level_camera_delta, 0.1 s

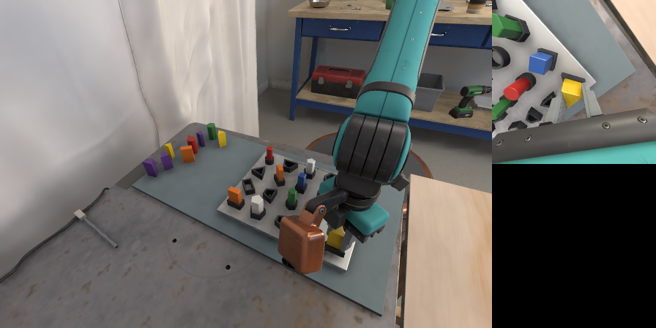R 160 443 276, 0 100 0, 49 0 -87, 27. Camera 1244, -4 65 75, 100 6 0

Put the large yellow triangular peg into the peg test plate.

R499508500500500500473
